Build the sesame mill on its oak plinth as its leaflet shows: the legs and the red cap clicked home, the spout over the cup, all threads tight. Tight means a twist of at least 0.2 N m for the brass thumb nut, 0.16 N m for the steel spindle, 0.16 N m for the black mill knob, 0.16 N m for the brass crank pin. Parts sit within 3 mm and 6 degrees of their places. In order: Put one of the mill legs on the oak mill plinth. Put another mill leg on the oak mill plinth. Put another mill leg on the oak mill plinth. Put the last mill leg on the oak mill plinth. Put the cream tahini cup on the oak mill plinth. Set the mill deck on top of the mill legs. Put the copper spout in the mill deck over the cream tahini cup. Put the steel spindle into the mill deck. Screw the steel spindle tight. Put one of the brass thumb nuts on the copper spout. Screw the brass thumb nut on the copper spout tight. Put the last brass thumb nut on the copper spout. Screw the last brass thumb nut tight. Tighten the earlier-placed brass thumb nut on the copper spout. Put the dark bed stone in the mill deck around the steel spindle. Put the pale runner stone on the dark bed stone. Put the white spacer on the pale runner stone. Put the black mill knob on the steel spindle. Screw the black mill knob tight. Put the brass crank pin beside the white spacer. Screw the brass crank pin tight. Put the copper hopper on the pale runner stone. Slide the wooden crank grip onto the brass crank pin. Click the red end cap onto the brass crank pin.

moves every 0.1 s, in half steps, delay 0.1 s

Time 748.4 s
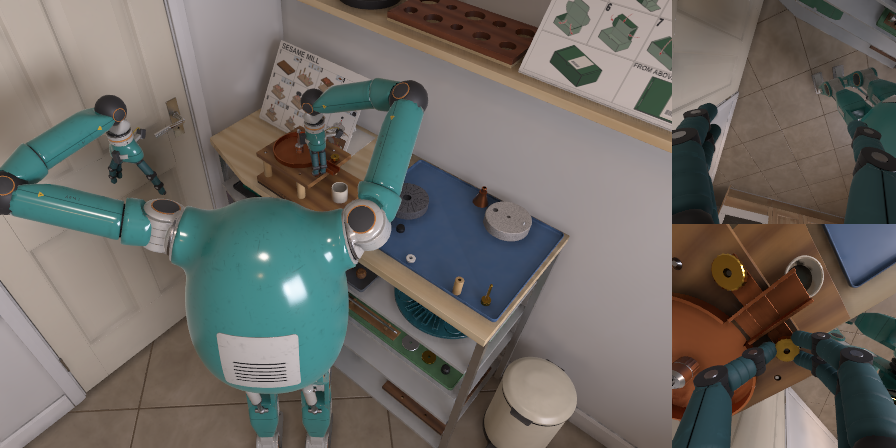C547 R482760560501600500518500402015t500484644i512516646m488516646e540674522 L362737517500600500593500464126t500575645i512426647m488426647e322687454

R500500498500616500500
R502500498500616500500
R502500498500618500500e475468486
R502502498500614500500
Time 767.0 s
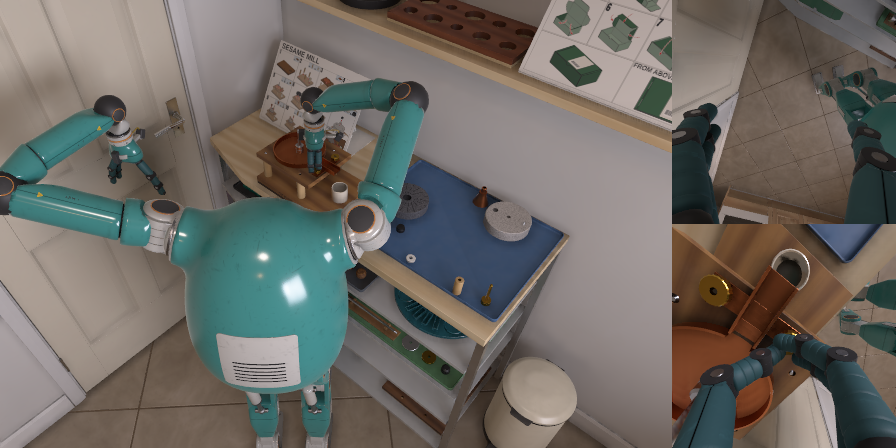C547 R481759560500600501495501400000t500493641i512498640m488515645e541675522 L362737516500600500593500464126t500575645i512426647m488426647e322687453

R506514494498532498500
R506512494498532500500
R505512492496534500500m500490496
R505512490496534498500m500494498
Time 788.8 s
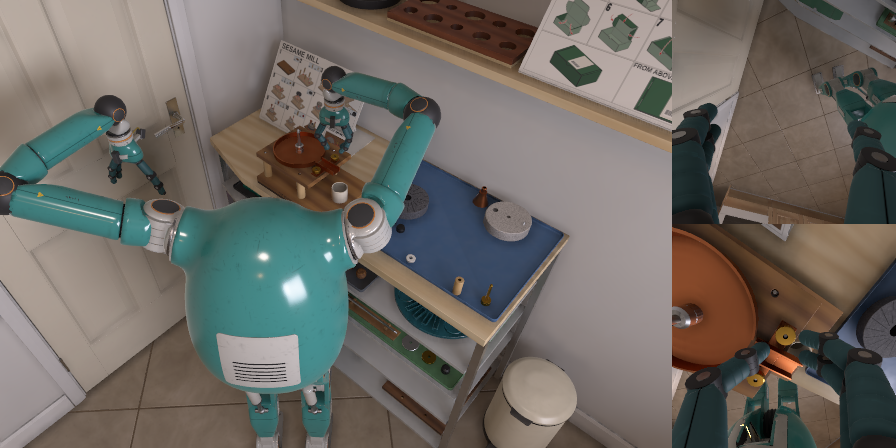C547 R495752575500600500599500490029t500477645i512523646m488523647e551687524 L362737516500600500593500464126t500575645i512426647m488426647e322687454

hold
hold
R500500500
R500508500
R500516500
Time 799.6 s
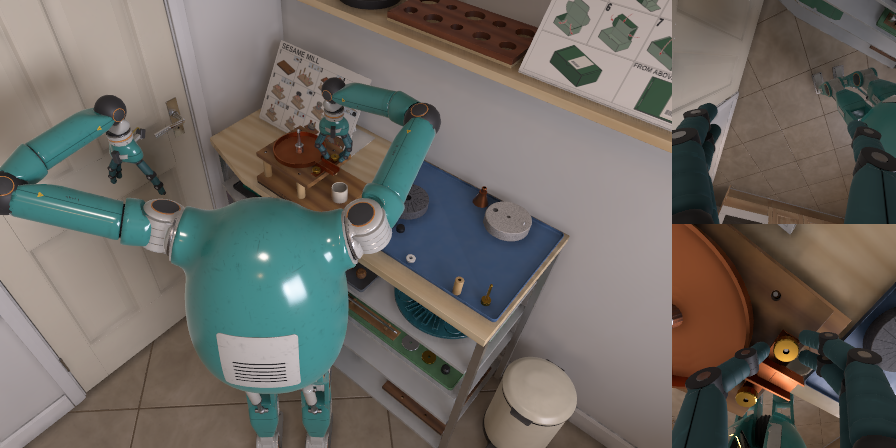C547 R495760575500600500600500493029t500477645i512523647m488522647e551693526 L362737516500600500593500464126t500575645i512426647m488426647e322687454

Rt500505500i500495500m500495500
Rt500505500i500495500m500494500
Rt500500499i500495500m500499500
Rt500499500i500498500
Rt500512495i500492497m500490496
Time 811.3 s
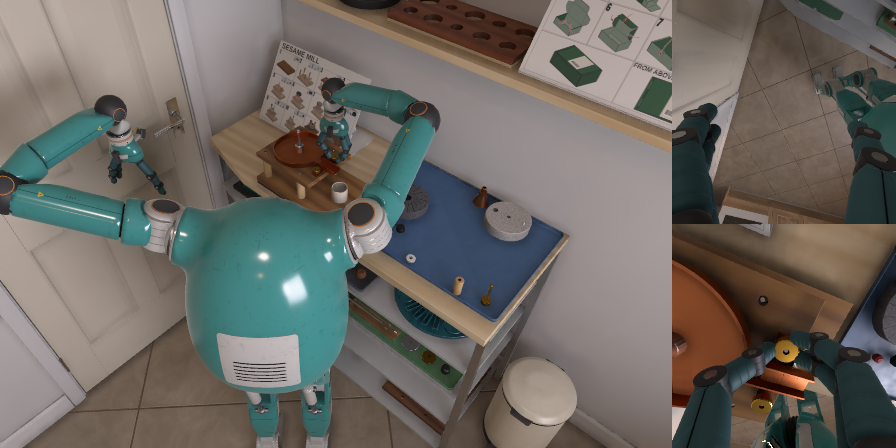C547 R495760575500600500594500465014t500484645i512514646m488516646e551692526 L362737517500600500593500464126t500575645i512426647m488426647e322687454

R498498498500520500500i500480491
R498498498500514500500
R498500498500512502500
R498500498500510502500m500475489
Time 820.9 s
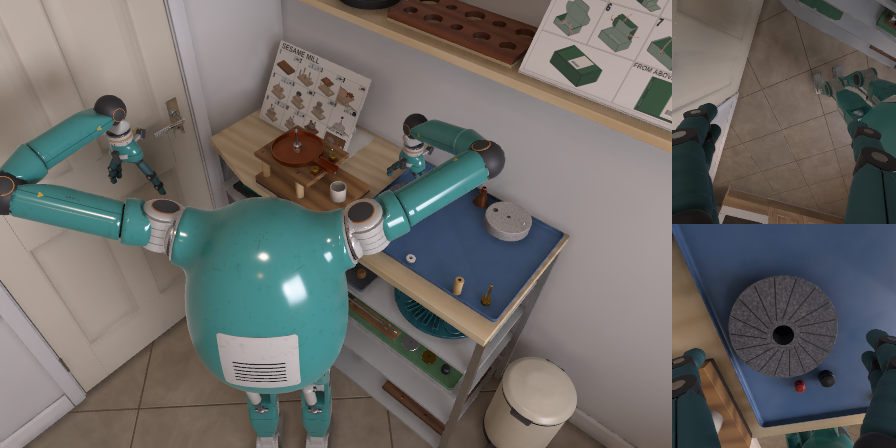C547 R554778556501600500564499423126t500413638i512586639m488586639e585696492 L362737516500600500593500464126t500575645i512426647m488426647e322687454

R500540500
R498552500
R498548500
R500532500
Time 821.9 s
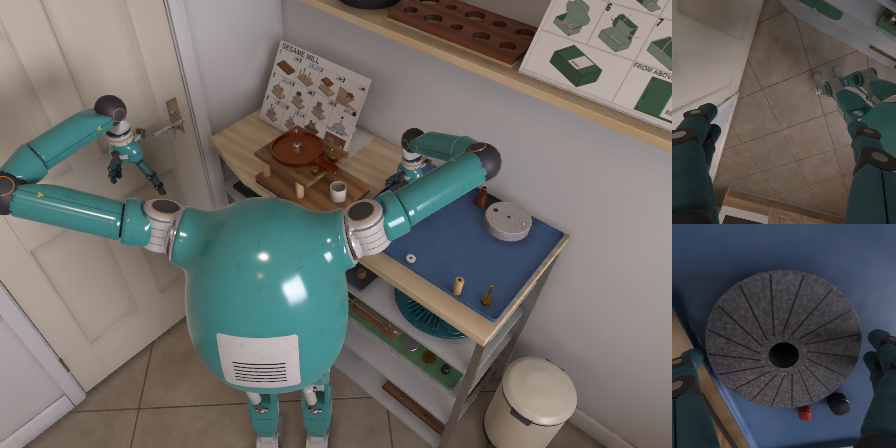C547 R554790556501600500564499423126t500412637i512587639m488587638e585701495 L362737516500600500593500464126t500575645i512426647m488426647e322687453

Rt500504503i500496503
Rt500505503i500495503m500496503
Rt500504503i500495503m500496503
Rt500504503i500495503m500495503
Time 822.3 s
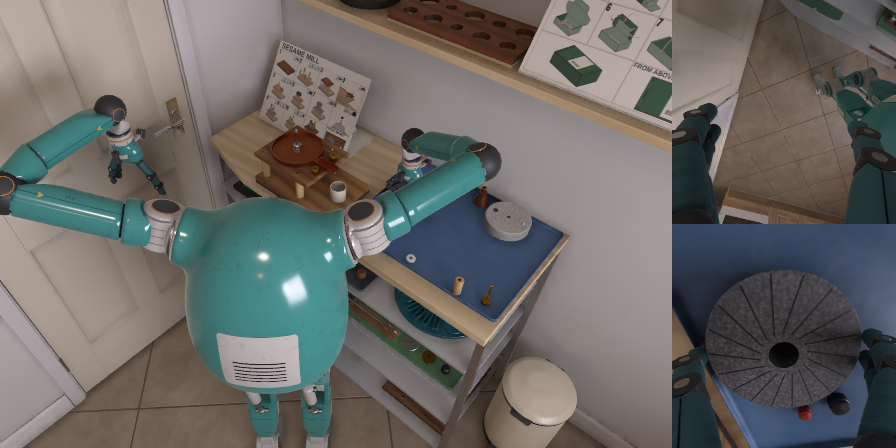C547 R554790556501600500564499423126t500417641i512582642m488582642e585701495 L362737516500600500593500464126t500575645i512426647m488426647e322687454

Rt500504502i500495503m500494503
Rt500505502i500495502m500494503
Rt500504502i500499500
Rt500499499i500499500m500501500
Rt500510504i500491504m500492503
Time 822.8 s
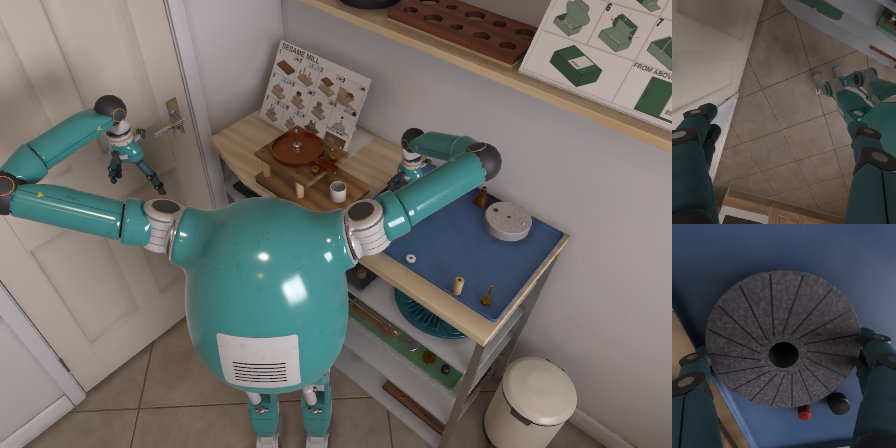C547 R554790556501600500564499423126t500421643i512578644m488577645e585701495 L362737516500600500593500464126t500575645i512426647m488426647e322687454

Rt500523507i500480507m500482506
Rt500533508i500472508m500473507
hold
Rt500534508i500471508m500473507
Rt500533507i500471507
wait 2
R500488500
R498472502
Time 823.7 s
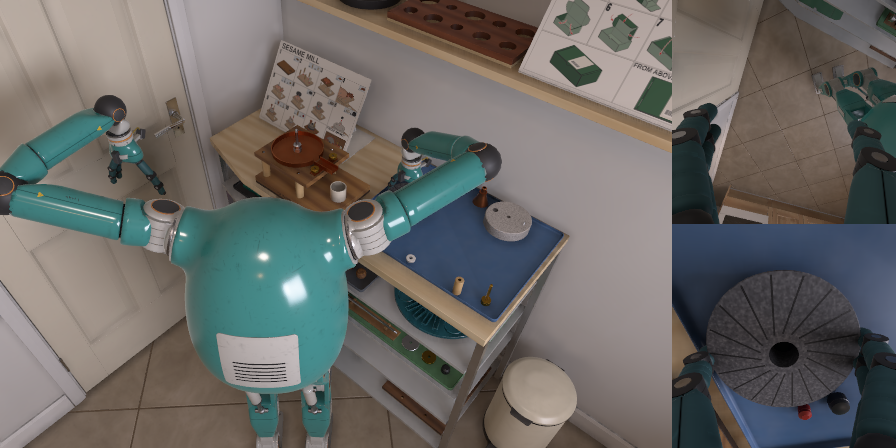C547 R554789556501600500564499423126t500424644i512576645m488575646e585701495 L362737516500600500593500464126t500575645i512426647m488426647e322687454

R486444507500496500500
R471422512500492500500
R453410515500488500500
R437414520500482500500e476470526
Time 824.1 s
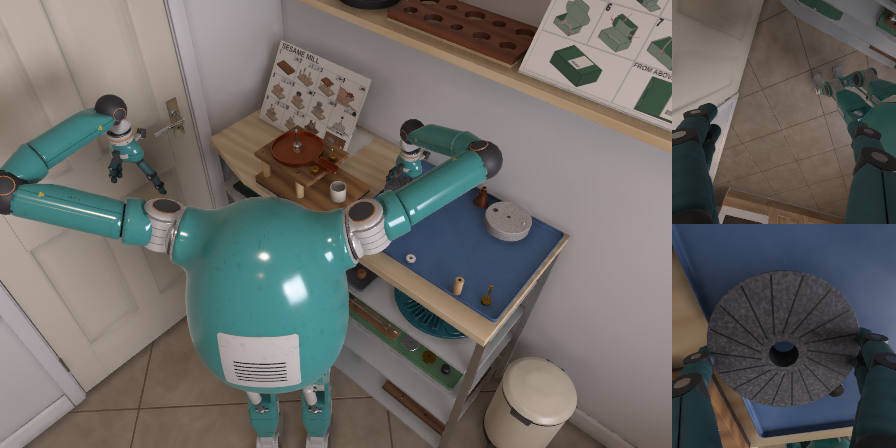C547 R551781557501600499566499425126t500424644i512575645m488574646e584698495 L362736517500600500593500464126t500575645i512426647m488426647e322687453

R429420525500480500500e470470534
R429424525500480500500e466474538
R427426525500478500500e462476540
R425426525500478500500e457474541
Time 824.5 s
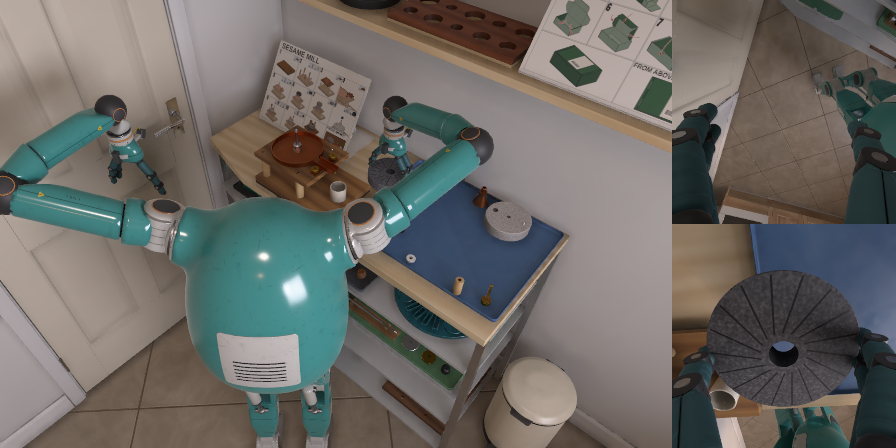C547 R537765562501600499575499434126t500424644i512575645m488574646e578693501 L362737517500600500593500464126t500575645i512426647m488426647e322688454

R422432527500478500500e451476545
R418436529500476500500e447478545
R414444530500474500500e441480548
R412442530502474500500e437478544
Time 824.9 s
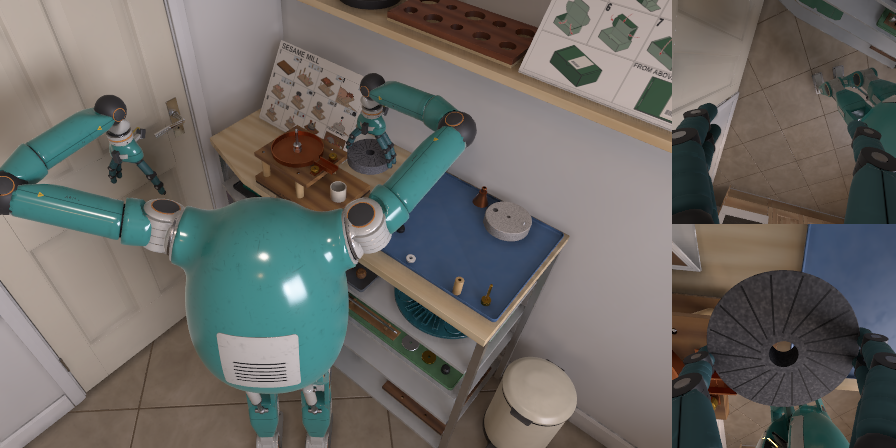C547 R521751568502600499586498449126t500424644i512575645m488574646e568688511 L362737516500600500593500464126t500575645i512426647m488426647e322687454

R414446528500474500500e431480544
R412446528500474500500e426482541
R412448530500474500500e422484537
R412450530502476500500e418486533
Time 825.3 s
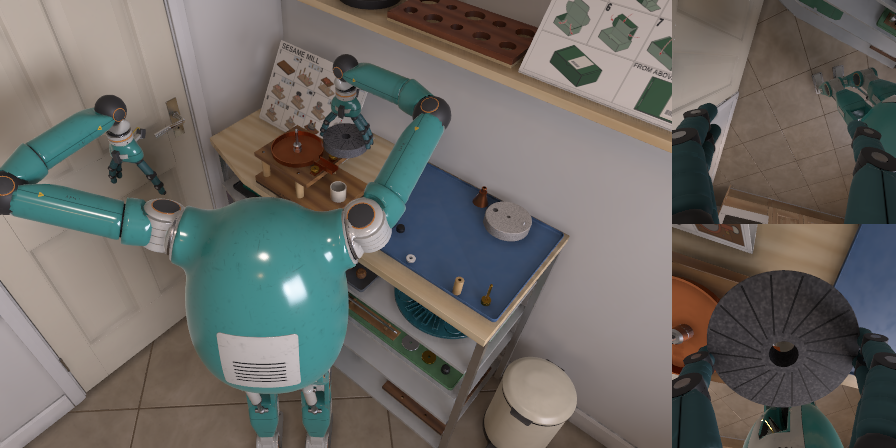C547 R502740574502600500594498466126t500424644i512575645m488574646e554684521 L362737517500600500593500464126t500575645i512426647m488426647e322687453

R412460530500474500500e416492531
R412470530500474500500e412496530
R410490530500474500500e410508528
R412506530502474502500e413514524
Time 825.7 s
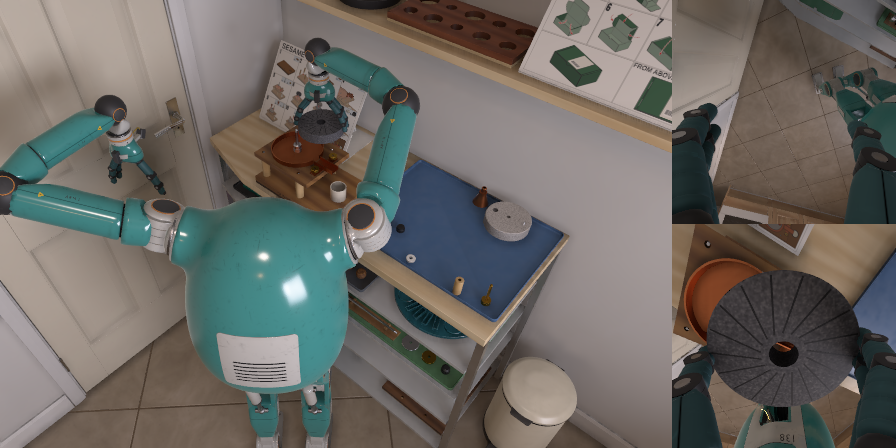C547 R483733581502600500599498485126t500424644i512575645m488574646e535683528 L362737517500600500593500464126t500575645i512426647m488426647e322688454

R431528522502480500500e433522518
R455544515502488500500e459528515
R481550509502494500500e487524509
R494560502e503526510
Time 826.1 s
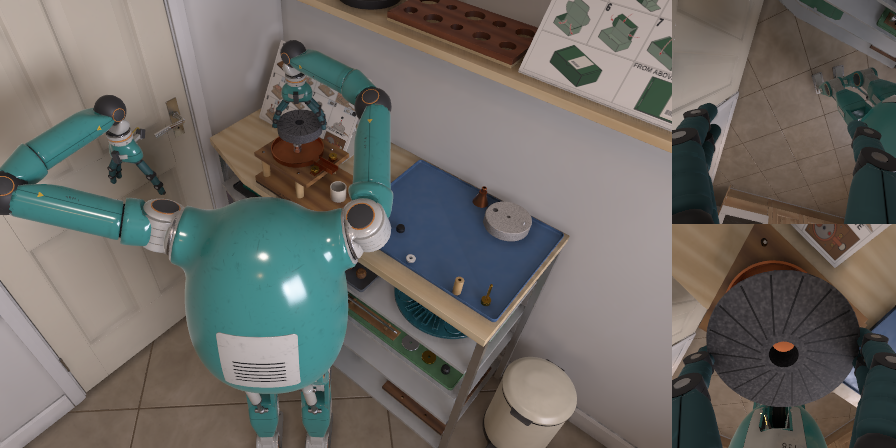C547 R468738586502600501600498500126t500424644i512575645m488574646e520687533 L362737517500600500593500464126t500575645i512426647m488426647e322687453

R502544500500500500500t500534507m500475506e508520507
R500518500e506508502
R502502498e502500500
hold
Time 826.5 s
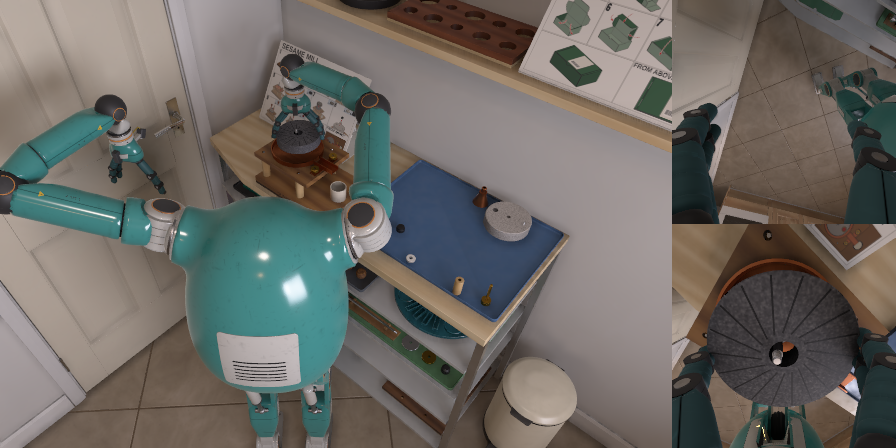C547 R467748587502600501600498501126t500424644i512575645m488574646e521692534 L362737517500600500593500464126t500575645i512426647m488426647e322687453

hold
R500492500
hold
R496494500
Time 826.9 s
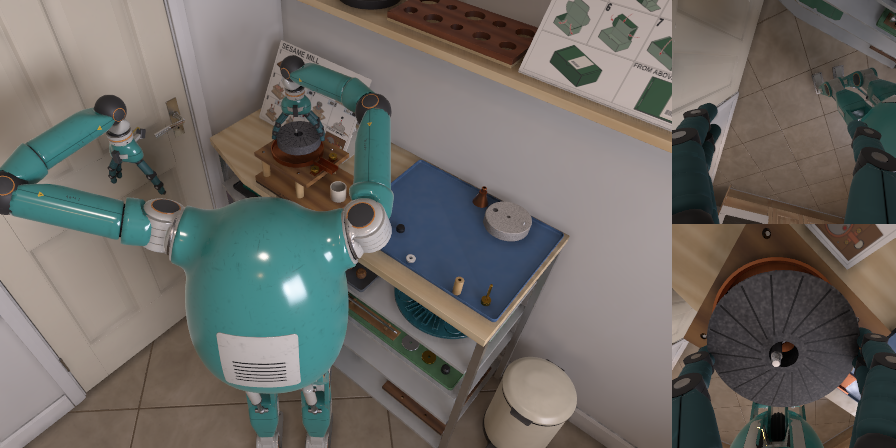C547 R467749586502600501600498501126t500424644i512575645m488574646e521692535 L362737517500600500593500464126t500575645i512426647m488426647e322687453

R494496502
R494498502502500502500
R494500500
R496502500
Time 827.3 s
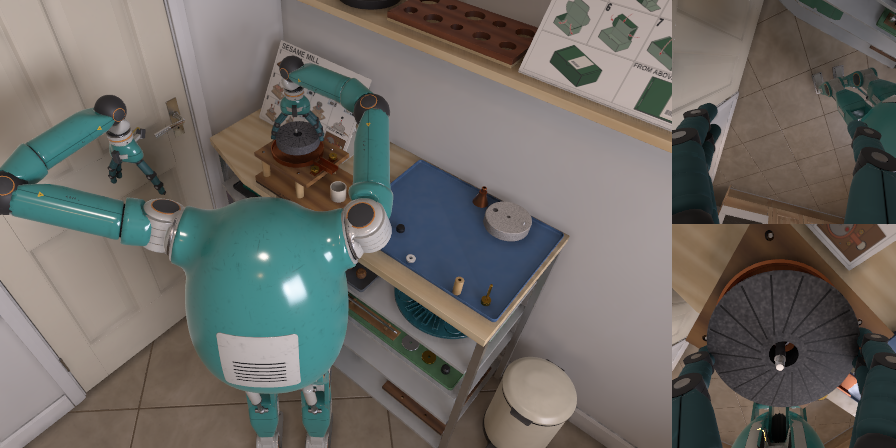C547 R466750587502600502600498501126t500424644i512575645m488574646e520692535 L362737517500600500593500464126t500575645i512426647m488426647e322687453

R498502500
R500504498
R500504498
R500504498
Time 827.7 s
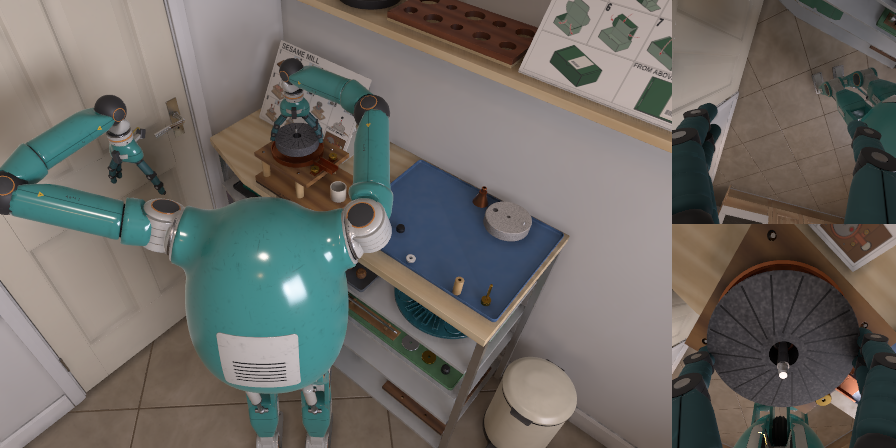C547 R466752587501600502600499501126t500424644i512575645m488574646e520693535 L362737517500600500593500464126t500575645i512426647m488426647e322687453

R500502498
R500502498
R500504500
R500504500
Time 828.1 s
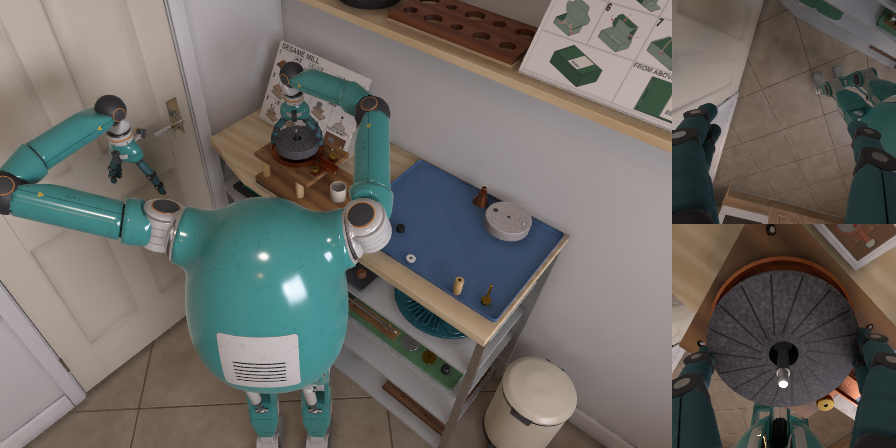C547 R466755587501600502600499501126t500424644i512575645m488574646e521695535 L362737517500600500593500464126t500575645i512426647m488426647e322687453

R500504498
R500502498
R500502498
R500502498
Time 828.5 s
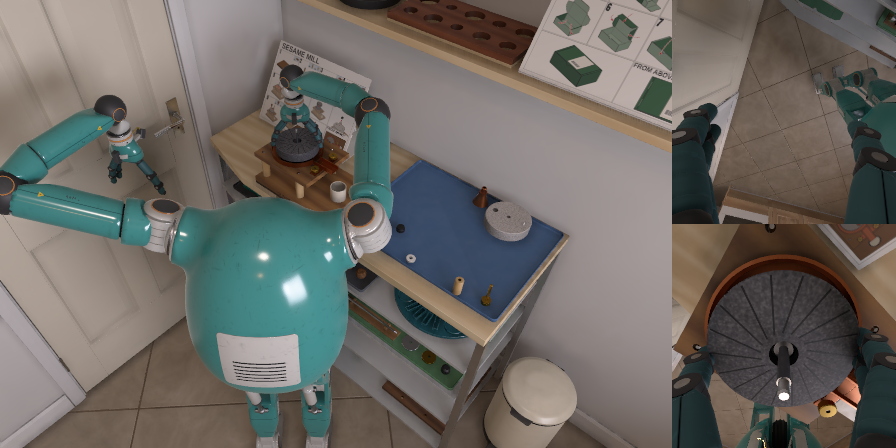C547 R466757587501600502600499501126t500424644i512575645m488574646e521696536 L362737517500600500593500464126t500575645i512426647m488426647e322687453

R500502498
R500498500
hold
hold
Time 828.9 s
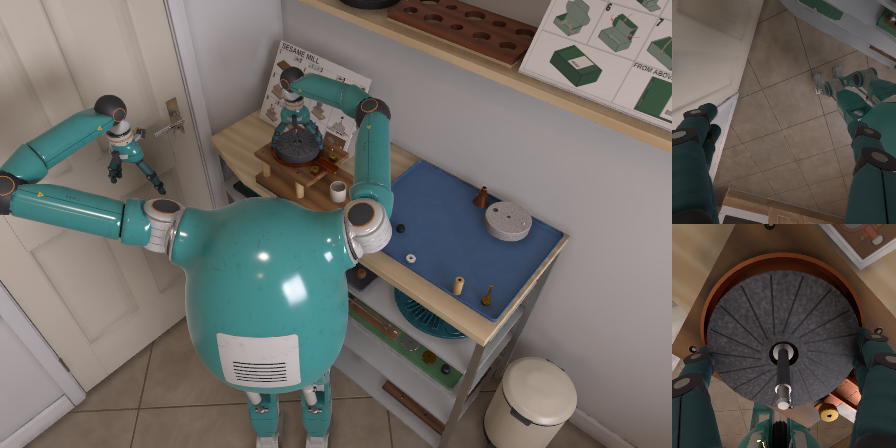C547 R466758587501600502600499501126t500424644i512575645m488574646e521696536 L362737517500600500593500464126t500575645i512426647m488426647e322687453

R500504500t500526507i500479506m500482505
Rt500508503i500493503m500494502
Rt500499500i500501500m500501500
R500500500t500498500i500502500m500502500
R500496500t500496499i500503499m500503499
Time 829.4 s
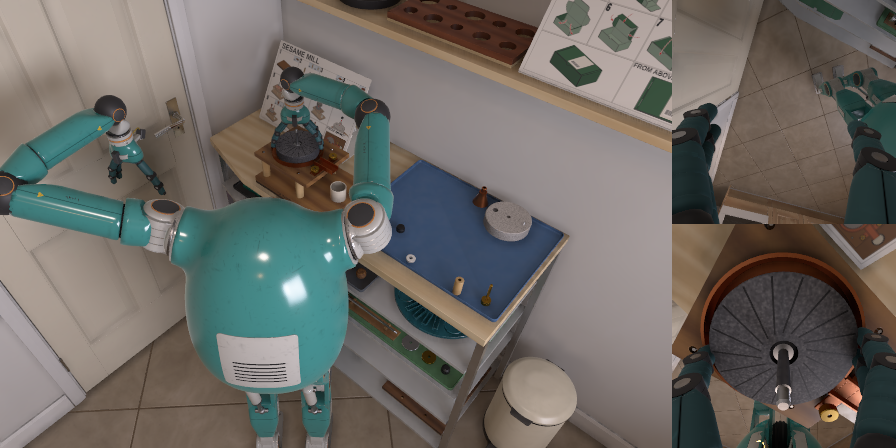C547 R466758587501600502600499501126t500422644i512577645m488576645e521697536 L362737516500600500593500464126t500575645i512426647m488426647e322687454

R500492498t500496498i500503498m500504498
R500486498t500490493i500508494m500510493
R500482500t500493495i500507495m500508495
R502474500t500496497m500505497
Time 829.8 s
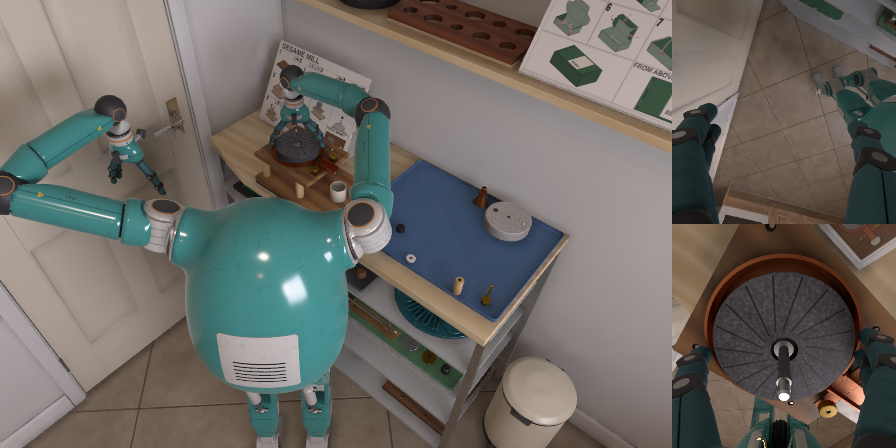C547 R466756587501600502600499501126t500416640i512582642m488582642e521696536 L362737516500600500593500464126t500575645i512426647m488426647e322687454

R500470500i500502499m500501499
R500470500
R500478500
R500488500
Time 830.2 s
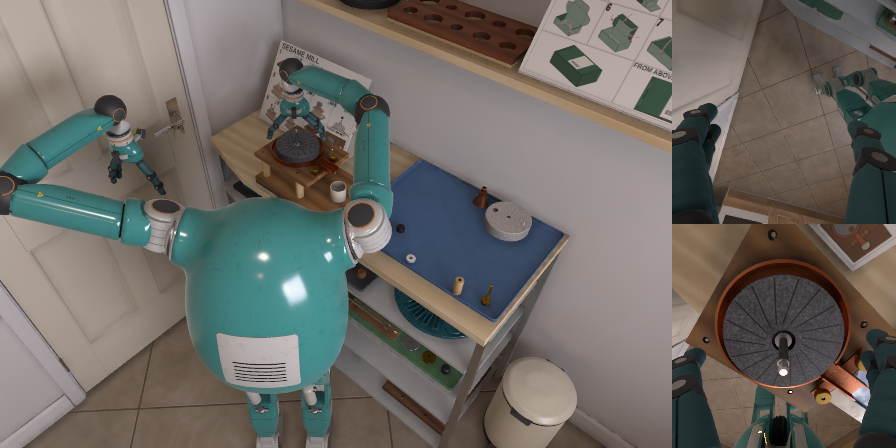C547 R466751587501600502600499501126t500413639i512586640m488585640e520693535 L362737516500600500593500464126t500575645i512426647m488426647e322687454

hold
hold
hold
R506484498t500509506i500490506m500492505
R516466493500502500500t500513507i500486507m500489507
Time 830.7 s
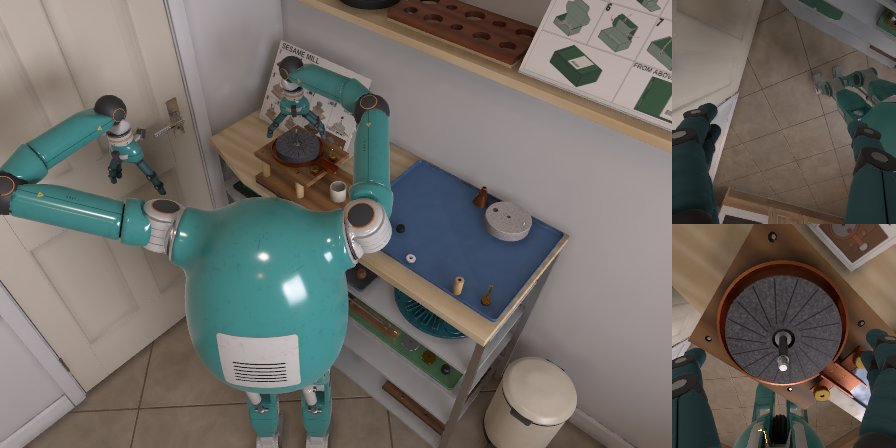C547 R466750587501600502600499501126t500414639i512586640m488585640e520693535 L362737516500600500593500464126t500575645i512426647m488426647e322687454

R541444485500506500500t500513506i500487506m500489506
R567434480500508500500t500511503i500488503m500488504e561456476
R590450472500510500500i500493501m500488501e586462466
R608476463498514500500i500495500m500494500e602478463
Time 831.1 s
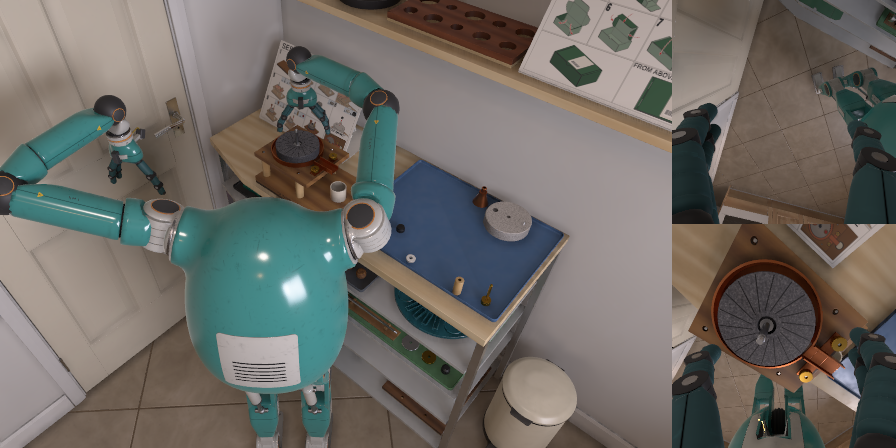C547 R474740585501600503600499498126t500427645i512572647m488573646e528686532 L362737517500600500593500464126t500575645i512426647m488426647e322687453

R618502460498516500500t500502500i500496500m500496500e611494457
R620524460498516500500m500498500e609504451
R620530460500514500500t500503500
R620532460500514500500t500503500
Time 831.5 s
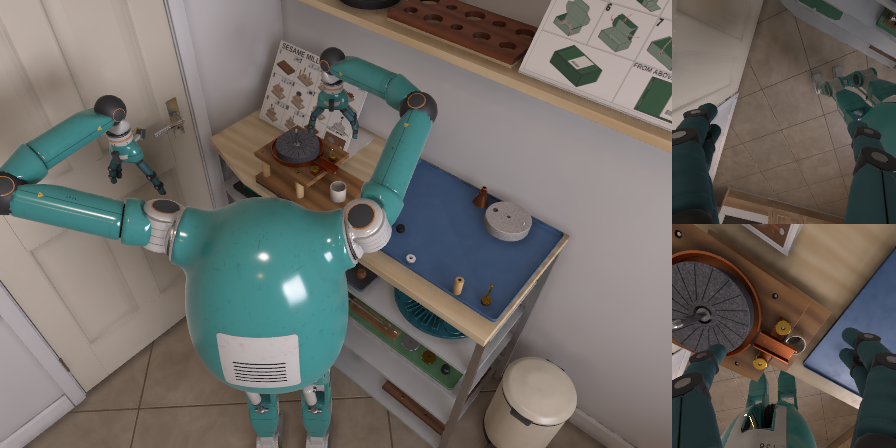C547 R498739576501600502599499487117t500431646i512565647m488565647e551684522 L362737516500600500593500464126t500575645i512426647m488426647e322687453

R620534460498516500500t500506501i500495501m500495501
R620532460498516500500t500502500i500499500m500500499
R620532460498516500500t500505501i500495501m500495501
R620532458498514500500t500499499i500502499m500502499
